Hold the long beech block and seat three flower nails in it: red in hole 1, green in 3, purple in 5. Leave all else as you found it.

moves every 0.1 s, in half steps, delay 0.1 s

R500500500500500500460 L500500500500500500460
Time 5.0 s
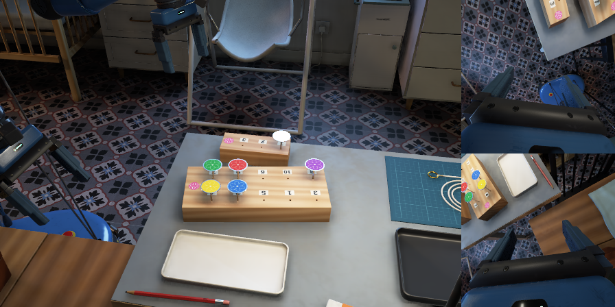C538 R424636399559578480452514413094e316599443 L471623495517598486430502429094e391594528

R503500503502502498460 L500500498500504500460
R511500505506506499460 L503498495500510498460
R523498509515512497462 L508498490499520496500
R538498515524520495500 L512498482499532494500
R552498522532528495500 L516496475500546492500
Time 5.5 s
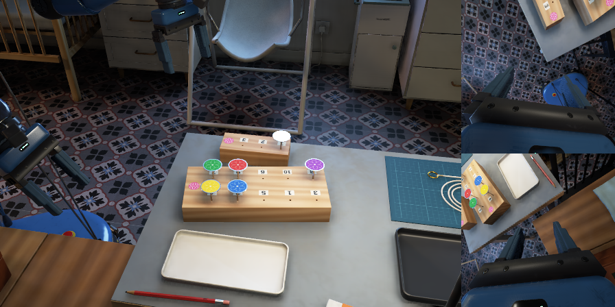C538 R429636401560579483445524420051e320600440 L473622493517597483420504440094e392594528

R564500526540534495500 L520496467500556490500
R572498528546538494500 L520496466499560487500
R573498531548540494500 L520496464499562485460
R573496531548540496500 L522496464500564484460
R571496530548540498500 L522494466498564481460
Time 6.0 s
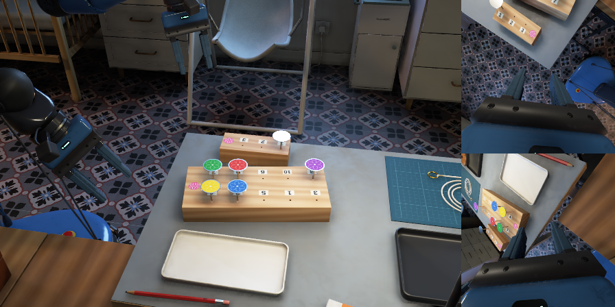C538 R448636409559580495425553461051e337602434 L479621483517595473401515493035e398591525

R569498530547542500500 L520494466498562481465
R567498529547542502500 L520494466498562479500
R568496527547542502500 L520494466499562477500
R566496527548542505500 L520494466497562477500
R567496529548542507500 L520496466497562475500
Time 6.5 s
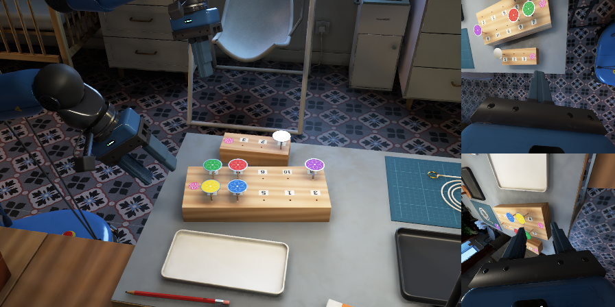C538 R467636417558581508420556519051e356599430 L484620474516591462420534548000e403588523

R571496530545540510500 L520496466498560473500
R573498531544540512500 L520494466498558473500
R573498531546542512500 L520494467498558471500
R571496530544542512500 L520494467497558469500
R568496527542542513500 L520494467497558467500
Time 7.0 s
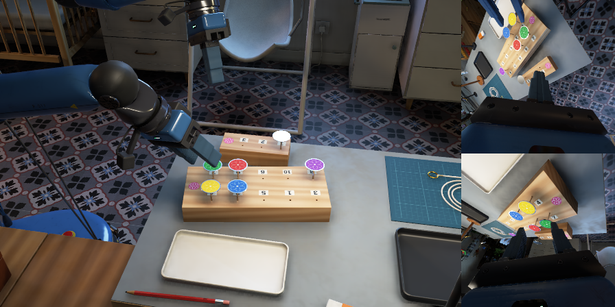C538 R488635425555581521433528568051e376591427 L490619464515586451469551580000e407584521

R558496525538536515500 L522492466498556465500
R547496521532530513500 L520494466498556465500
R534496514523522509500 L523492462498554463500
R521498509515514505500 L526492457498552461500
R509498504507508504500 L528492455499552459500
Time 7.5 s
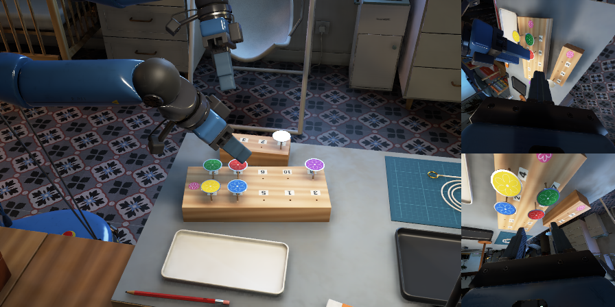C538 R500635430553580528452501587051e389583426 L496617454515579441531553579000e413579518

L528492457499552459500
R500498500 L526492457497550456500
L526492459498548454500
L525494461500546455500
L525492461502544453500
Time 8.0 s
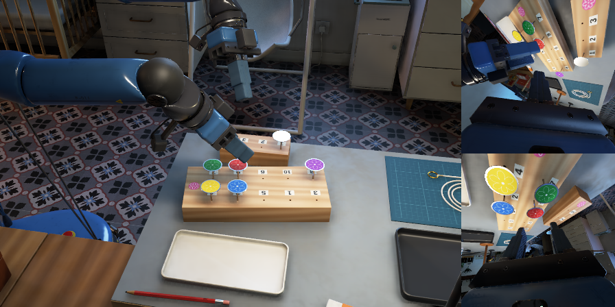C538 R500635430553580528453500588051e390583426 L504616442517572432581529551000e421570513

L522494466501540457500
L519494471500534463500
L515496481500524471500
L509496488500514482500
L503498495500508490500
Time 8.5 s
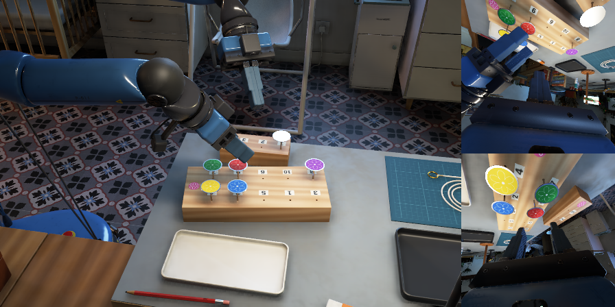C538 R500635430553580528453500588051e390583426 L509615435519567428596502526000e426563509

L500498498
hold
hold
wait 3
R500498500e500508500 Le498510500
Re500514500
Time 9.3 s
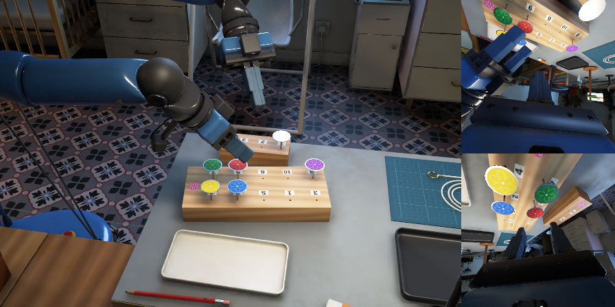C538 R500635430553580528453500588051e390583426 L509614435519567428597500525000e426563509

Re500518500 Le498522502
Re500518500 Le498522502
Re500522500 L498498500e498524502
Re500524500 L498498500e498528500
Re500528500 Le498530500
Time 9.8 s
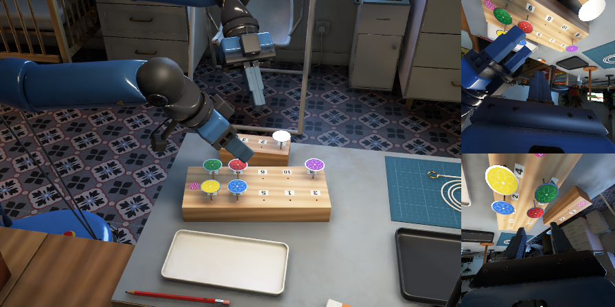C538 R500635430553580528453500588051e390589426 L509614435519567428597500525000e425570510

R500498500e502530498 L500498500e500532500
Re502532498 Le500534500
Re504534499 Le500534500
Re504534499 Le502536498
Re504536499 Le502536498
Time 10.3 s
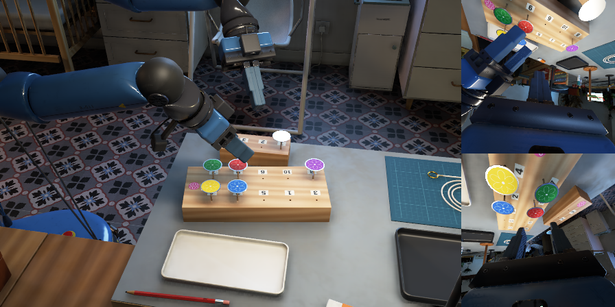C538 R500635430553580528453500588051e390598426 L509614435519567428597500525000e425579510

Re506536499 Le502536498
Re507536497 Le504534499
Re509534498 Le505534497
Re509534498 Le505532497
Re509532498 Le505532497
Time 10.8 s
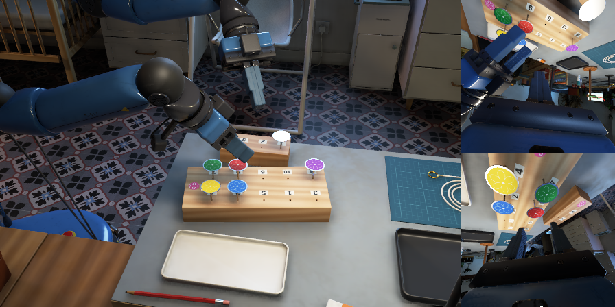C538 R500635430553580528453500588051e392608425 L509614435519567428597500525000e426589509

Re511532498 Le507530497
Re511532498 Le507530497
Re511532498 Le507528497
Re511530498 Le507528495
Re513530497 Le507526495
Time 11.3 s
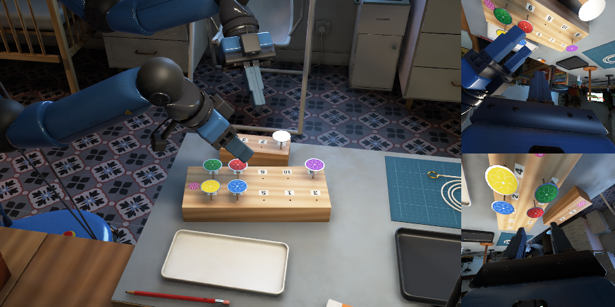C538 R500635430553580528453500588051e395617425 L509614435519567428597500525000e428597508

Re513530497 Le509526496
Re513530497 Le509526496
Re513528497 Le509526496
Re513528497 Le509524496
Re513526497 Le509524496
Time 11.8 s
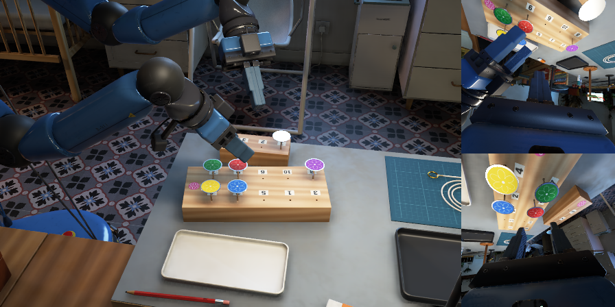C538 R500635430553580528453500588051e399625424 L509614434519567428597500525000e430605507

Re515526497 Le509522496
Re513522497 Le507518495
Re511518498 Le507516497
R500500500e509514498 L500500500e505512497
Re506512499 Le504510499
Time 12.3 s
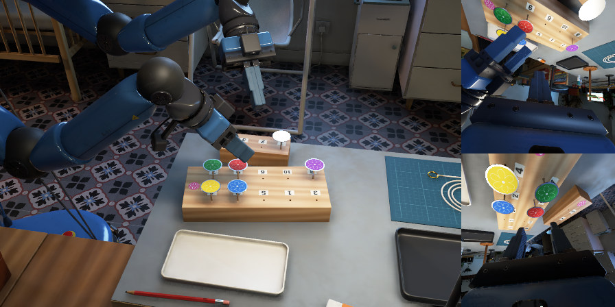C538 R500635430553580528453500588051e402630424 L509614434519566428597500525000e432610506

Re504510499 Le502508498
hold
Re502506498 Le502506498
L498500500
hold
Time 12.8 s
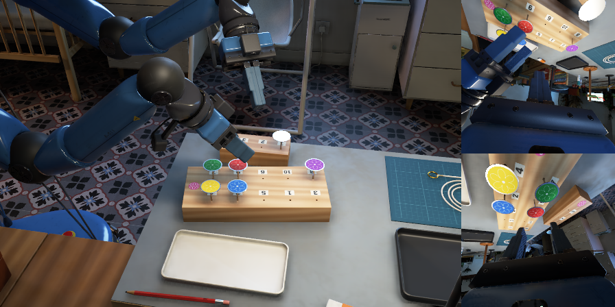C538 R500635430553580528453500588051e403632424 L509615435519567428597500525000e432611506

hold
hold
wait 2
Re502506498 Le502504498
hold
hold
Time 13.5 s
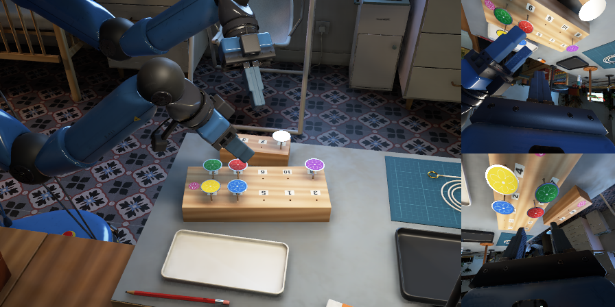C538 R500635430553580528453500588051e403633424 L509615434519567428597500525000e433612506

hold
hold
R500512502 L500510500
R500526502 L500522500
R500540502500498498500 L500540502
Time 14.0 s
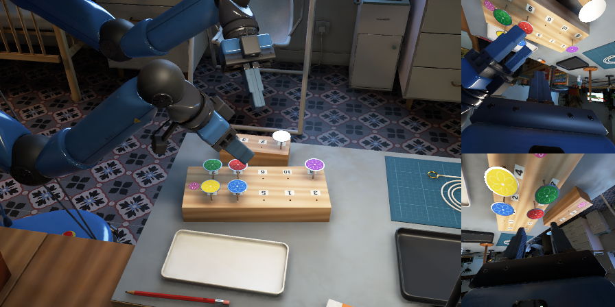C538 R500637430553580528453500588051e403634424 L509617434519567428597500525000e432613506

R500548502 L500558502
R500542500 L500576500
R500530500502500500500 L500584500500498500500
R500516500 L500584500
L500578502
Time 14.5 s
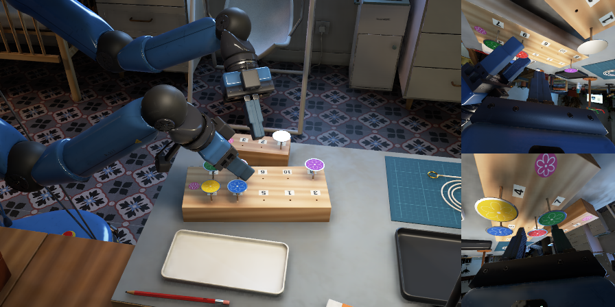C538 R500647430553579530452499588051e399638424 L509637435519567428597500526000e428621508

L500564502
L498552502
L498536500
L498522500
L500512500
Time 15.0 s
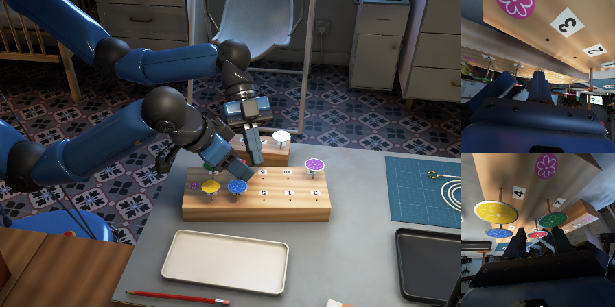C538 R500647430553579530452499588051e399638424 L509650435519567428597500526000e426625509

L500512500
hold
hold
R502502500500500500460
R502502500500500500460
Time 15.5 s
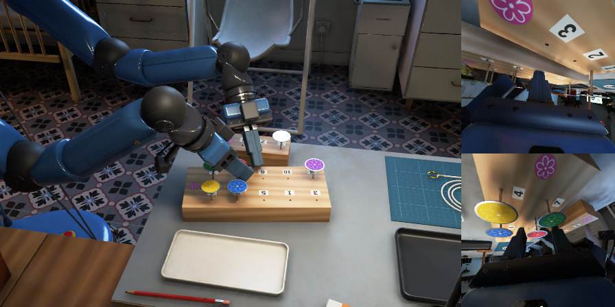C538 R500647430553579530452500588051e399638424 L509650435520566427597500526000e426625509

R500500500500500500460
hold
R500500500500500500460
R502500500500500500463
hold
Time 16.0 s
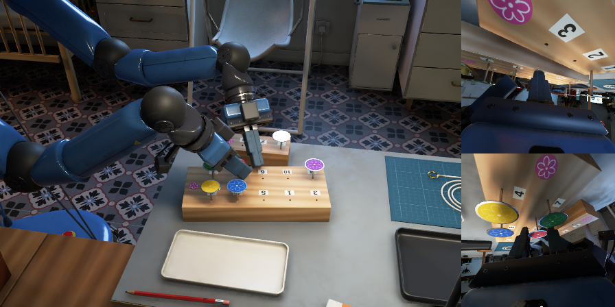C538 R500647430553579530452500588036e399638424 L509650435520566427597500526000e426625509

hold
hold
hold
hold
hold
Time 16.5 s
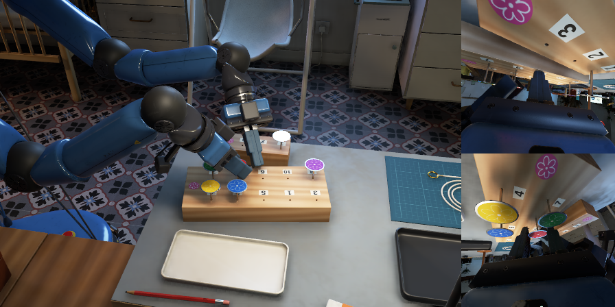C538 R500647430553579529452500588036e399638424 L509650435520566427597500526000e426625509

hold
hold
R504500501
hold
hold
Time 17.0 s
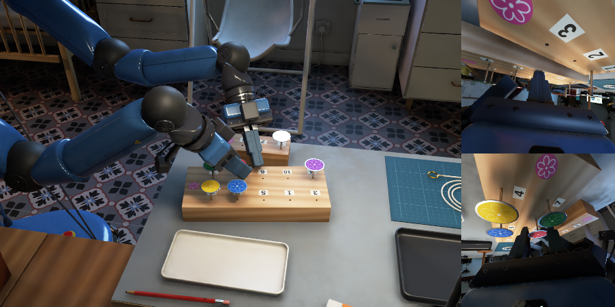C538 R500647430553580530452499588036e399637424 L509650435520566427597500526000e426625509

R502490500
R502476500 L500508500
R504456501
R509444496
R529456480 L498506502
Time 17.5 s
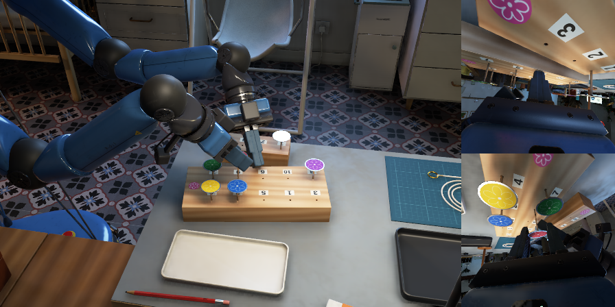C538 R501638430553579530452500588036e402634424 L509650435520566427597500526000e426625509

R556478461
R575492449
R580496446
R572498451
R561500458
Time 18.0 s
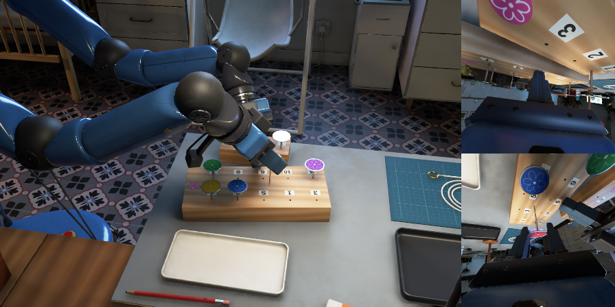C538 R519635418553579530452499587036e414615417 L509650435519566428597500526000e426626509

R539508474
R520514486
R507512495
hold
hold
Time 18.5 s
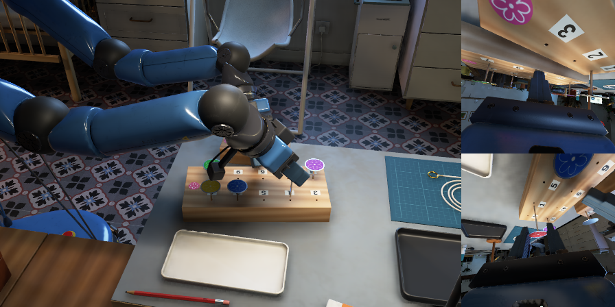C538 R525637414554579530452500588036e417608415 L509650435519566428597500526000e426626509

R500504500502500498500
R500508498505500497500
R500510498
R500510500
R500510500
R500510500
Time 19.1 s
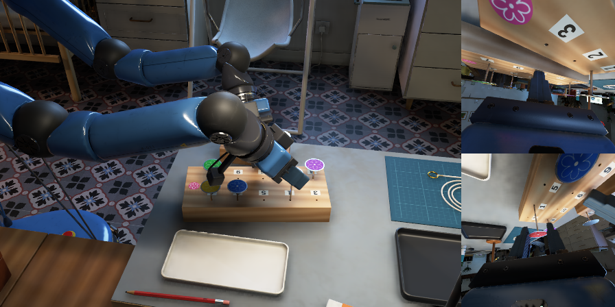C538 R525639414555578531452499588036e416609414 L509650435519566428597500526000e426626509

hold
hold
hold
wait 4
R498508500
R498518500
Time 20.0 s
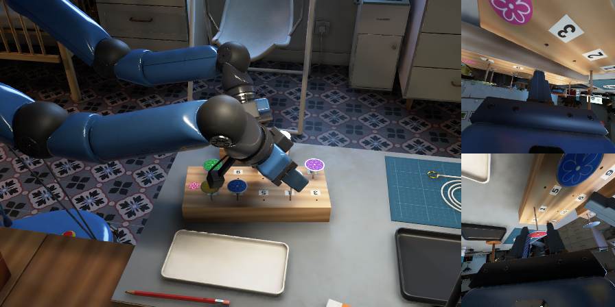C538 R524641414555578531452499588036e416610414 L509650435519566428597500526000e426626509

R500528498
R500528500
R500522500
R500516500
R500508500
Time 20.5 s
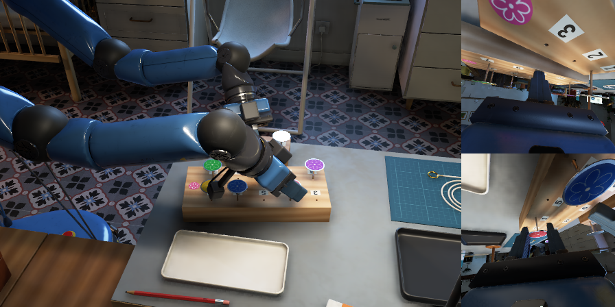C538 R524647414555578531452499588036e415612414 L509650435519566428597500526000e426626509

R500506500
hold
hold
R500506500500500500515
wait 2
R502506500500500502500
